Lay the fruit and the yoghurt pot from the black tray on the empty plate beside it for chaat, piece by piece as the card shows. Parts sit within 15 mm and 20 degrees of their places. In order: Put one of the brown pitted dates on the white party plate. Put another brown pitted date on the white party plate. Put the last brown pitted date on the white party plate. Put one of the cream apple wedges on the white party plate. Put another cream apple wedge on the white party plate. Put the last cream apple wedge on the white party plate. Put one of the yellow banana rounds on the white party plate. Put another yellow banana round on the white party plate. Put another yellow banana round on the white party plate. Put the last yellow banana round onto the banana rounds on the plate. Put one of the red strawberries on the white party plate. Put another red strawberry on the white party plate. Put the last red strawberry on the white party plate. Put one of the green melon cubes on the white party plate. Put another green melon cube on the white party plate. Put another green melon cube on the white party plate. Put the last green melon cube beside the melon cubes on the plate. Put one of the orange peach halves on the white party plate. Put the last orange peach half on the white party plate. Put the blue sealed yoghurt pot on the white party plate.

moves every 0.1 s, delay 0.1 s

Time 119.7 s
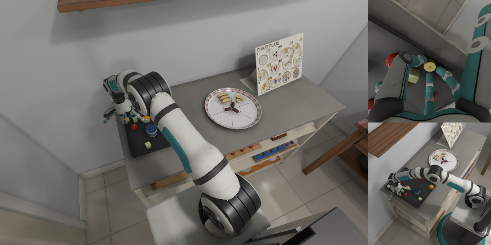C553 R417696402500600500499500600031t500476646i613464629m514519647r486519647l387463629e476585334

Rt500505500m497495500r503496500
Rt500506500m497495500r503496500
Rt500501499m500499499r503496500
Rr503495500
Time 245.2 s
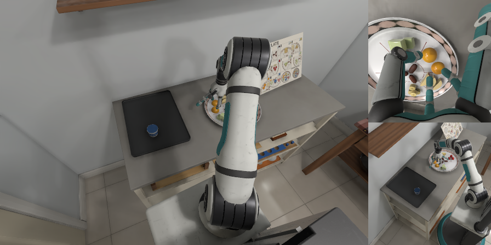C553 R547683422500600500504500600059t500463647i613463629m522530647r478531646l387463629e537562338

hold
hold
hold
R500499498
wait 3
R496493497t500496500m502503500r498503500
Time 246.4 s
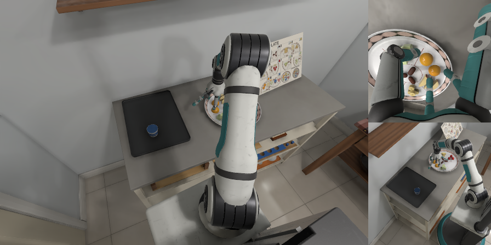C553 R539679418500600500504500600074t500454647i613463629m526536647r474536647l387463629e534558335

R454498477m502502500
R453499477r499501500
R453499477499501500500
R454498477
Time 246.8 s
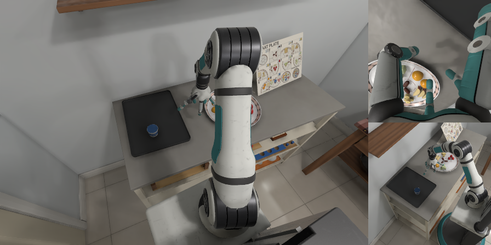C553 R518679408500600500505500600081t500451647i613463629m529539647r471539647l387463629e525552329

R454498476
R454498476500500501500
R454498477500501501500
R454499478
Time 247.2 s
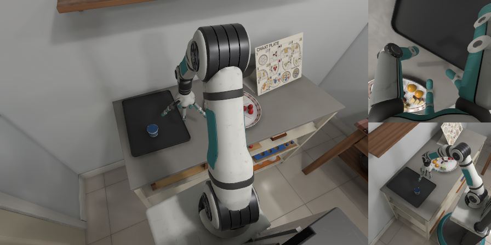C553 R500678399501600500506500600081t500451647i613463629m529539647r471540647l387463629e517549324

R454499477
R454498477
R455498477500501501500
R459499479
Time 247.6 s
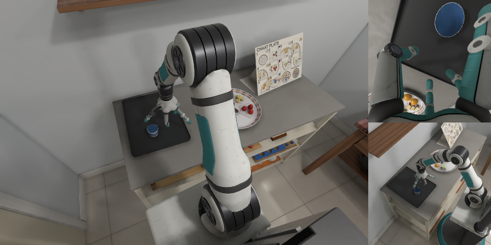C553 R476678388501600500507500600081t500451647i613463629m529539647r471540647l387463629e508547319

R463499482
R470499485
R477499488
R485499492
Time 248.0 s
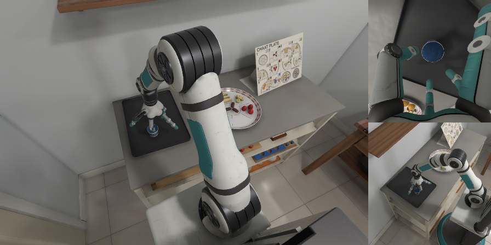C553 R461678381500600500508500600081t500451647i613463629m529539647r471540647l387463629e502547316

R491499495
R496499497
hold
hold
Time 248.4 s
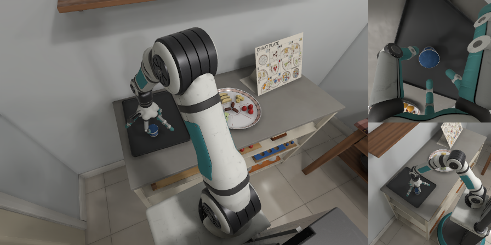C553 R457678379500600500508500600081t500451647i613463629m529539647r471540647l387463629e500548315

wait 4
R502499500
hold
R502499500
hold
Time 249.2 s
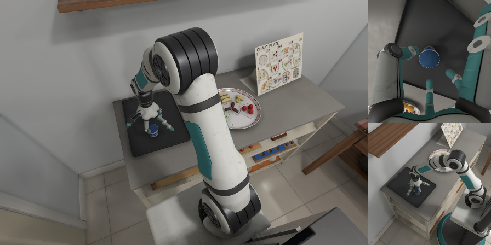C553 R457678379500600500508500600081t500451647i613463629m529539647r471540647l387463629e500548315

hold
R502506500t500502500m499499500r501499500
R503514501500501500500t500505500m497496500r503496500
R503521501
R502524500500500500500t500505500m497496500r503496500
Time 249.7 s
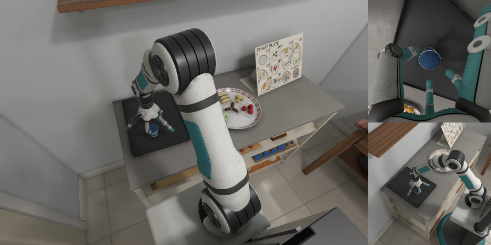C553 R457681379500600500508500600078t500453647i613463629m528538647r472539647l387463629e499549317

R502520499t500505500m497496500r503496500
R502512499t500505500m497496500r503496500
R501504499t500505500m497496500r503496500
R501501499t500505500m497496500r503496500
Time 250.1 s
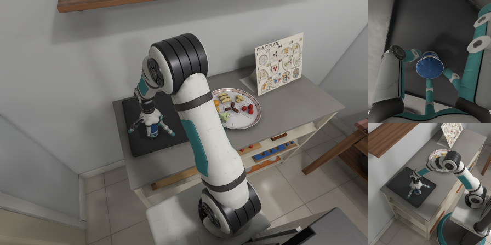C553 R458689379500600500508500600067t500459647i613463629m525534647r475534647l387463629e497553321

Rt500505500m497496500r503496500
Rt500505500m497496500r503496500
Rt500505500m497496500r503496500
Rt500500499m500499500r503496500
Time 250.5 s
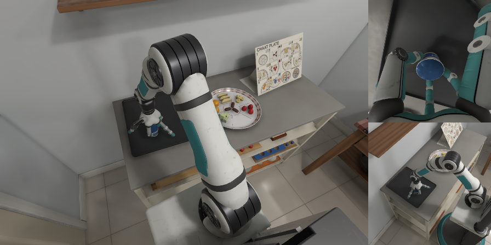C553 R458690379500600500508500600055t500465647i613463629m521529647r479529647l387463629e496553321

Rt500502499m499499499r500499499
Rt500506498i499501501m497496498r502497498l501501501
Rt500511496i495502504m494493497r504495497l504502504
Rt500513496i494502505m493491497r506492497l507502506
Ri494502505m494490496
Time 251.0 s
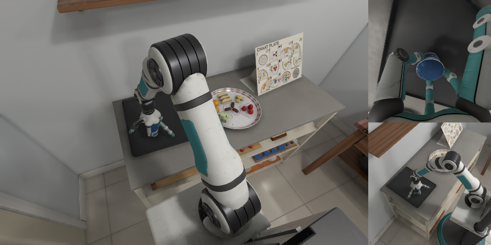C553 R458690379500600500508500600052t500467646i609465632m520529647r480527646l389464631e496553321

Rt500511496i494502505l506502505
R501497500i494502505l506502505
R501492500i494502504l506502505
R501485500i494502504l506502504
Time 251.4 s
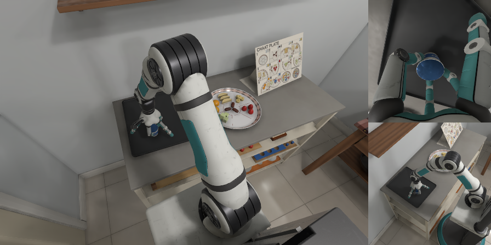C553 R458690379500600500508500600051t500467647i603467638m520528647r480527646l396466637e496553321

R502477500i493502504l503501502
R504470500i493502504
R513469501i494502504l503501502
R526472504i494502503
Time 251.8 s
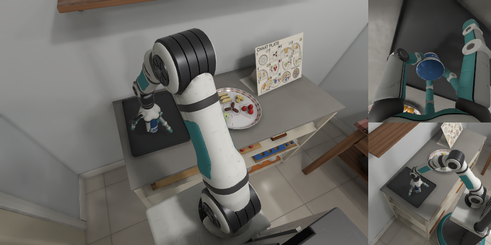C553 R459679379500600500508500600051t500467647i595469642m520528647r481527646l401468640e499549317

R539482507
R548491509i498500500
R552497509500499500500i499500500
R552498509
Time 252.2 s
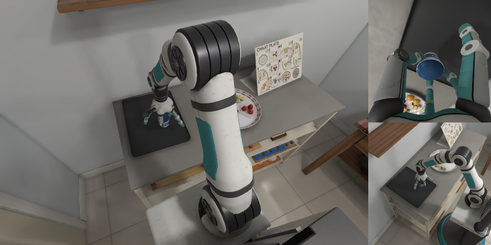C553 R476673383500600500508500600051t500467647i590471645m520528647r481527646l404469642e508544313

R552499508
R551499509
R552499509
R552499509
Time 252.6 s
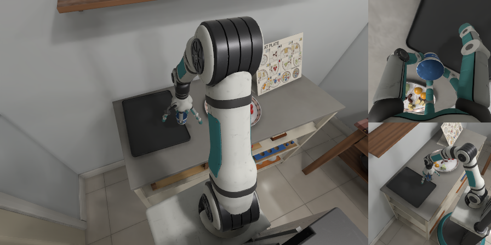C553 R496673386499600500507500600051t500467647i590471645m520528647r481527646l404469642e517542313

R552499509500499499500
R551499509
R551499508
R551499508
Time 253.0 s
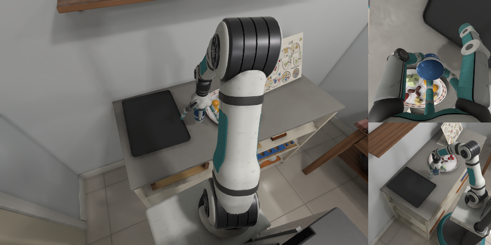C553 R522673391499600500506500600051t500467647i590471645m520528647r481527646l404469642e525542315

R551499509
R551499509
R551499509
R551499509501499499500
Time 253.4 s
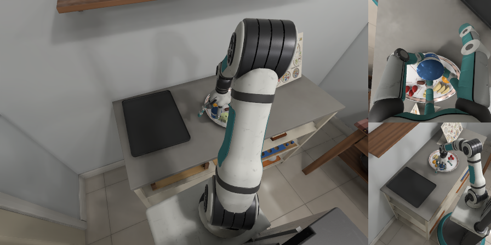C553 R542673395499600500506500600051t500467647i590471645m520528647r481527646l404469642e534544318

R551499508
R551500508
R550504508
R548508508500500500500
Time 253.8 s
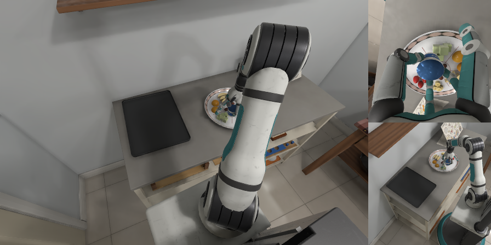C553 R568673400500600500505500600051t500467647i590471645m520528647r481527646l404469642e543548322

R537517506
R525526503
R512528501
R503524499
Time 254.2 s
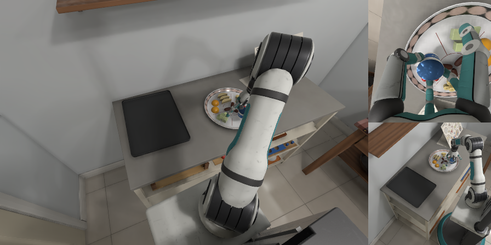C553 R582683402499600500505500600051t500467647i590471645m520528647r481527646l404469642e551555328

R499517499
R499511498
Rr506493497
R499500499
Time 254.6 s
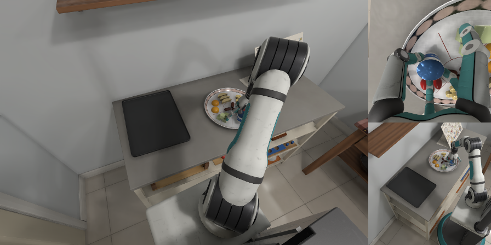C553 R582690402500600500505500600051t500467647i590471645m520528647r481527646l404469642e553559332

hold
hold
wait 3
R499498498
hold
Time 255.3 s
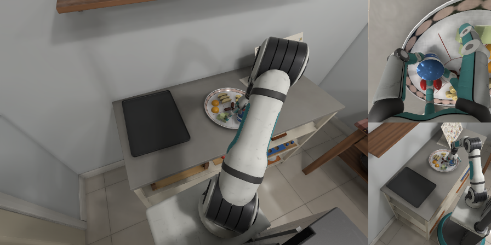C553 R582690402500600500505500600051t500467647i590471645m521528647r481527646l404469642e553560332

R499498498
hold
hold
R500500499t500508497m495493497r504495498
R500500499500499500500t500503499m498498499r501498499
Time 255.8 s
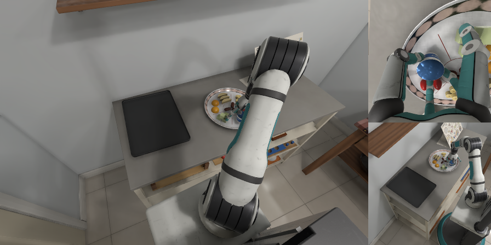C553 R582690402500600500505500600051t500467647i590471645m521528647r481527646l404469642e553559332

Rt500499500m500501500r500501500
hold
Rt500499500m501500500r500501500
Rt500499500m501500500r499501500
Rt500497500m502502500r498502500
Rt500493500i508498496m504506500r496505500l495498496
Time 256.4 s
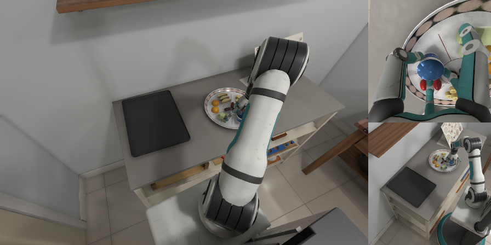C553 R582690402500600500504500600055t500465647i590471645m522530647r480529646l404469642e553559332

Rt500493500i515495491r496505500l491497494
R499498499t500499500i516495490m500500499r499500500l490497493
R499492499t500499500i514495490m500501500r498501500l490497492
R500485498t500496500i509497493m502503500r497504500l493498494
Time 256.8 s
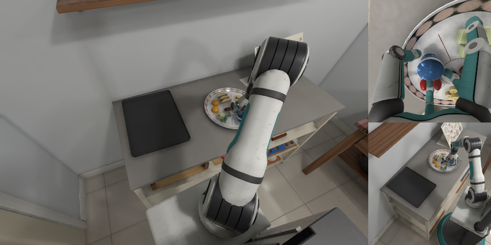C553 R582690402500600500504500600067t500459647i602467638m525534647r476533646l396466637e553559332

R500476498t500491500i506498495m505506500r495507500
R500468498m504505500
R499462497i502499498l496499496
R497459494
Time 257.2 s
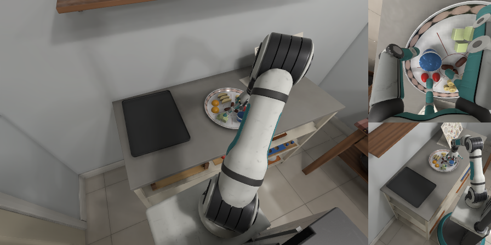C553 R582680402500600500504500600079t500452647i611464631m528538647r472538647l392465633e551555328

R494456486
R491457477i501500499
R488466470
R487478468
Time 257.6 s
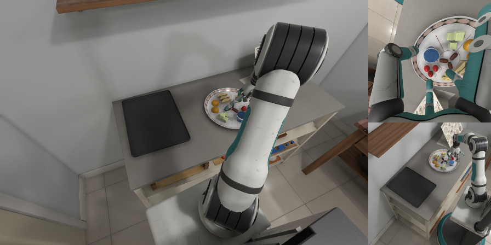C553 R580664398500600500504500600082t500451647i612463630m529539647r471539647l392465634e546545316

R488488471
R490494476
R493498483
R496499489
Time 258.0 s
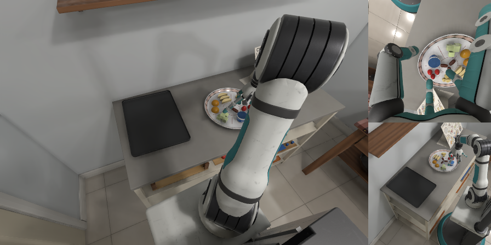C553 R574655384500600501504499600082t500451647i613463629m529539647r471539647l392465634e541538304

hold
hold
hold
hold
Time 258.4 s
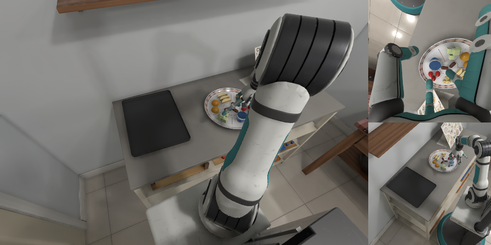C553 R573655381500600500504500600082t500451647i613463629m529539647r471539647l392465634e541537302

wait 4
R500500500
hold
hold
hold
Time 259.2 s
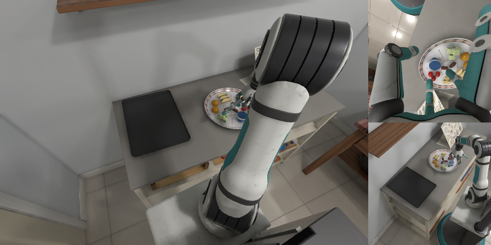C553 R573656382500600500504500600082t500451647i613463629m529539647r471539647l392465634e541537303

hold
hold
hold
hold
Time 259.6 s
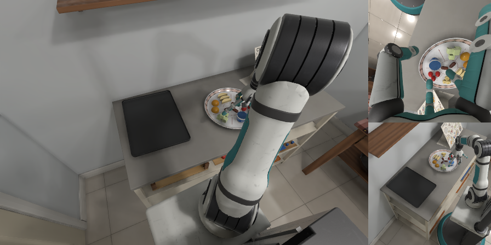C553 R573656382500600500504500600082t500451647i613463629m529539647r471539647l392465634e541537303

hold
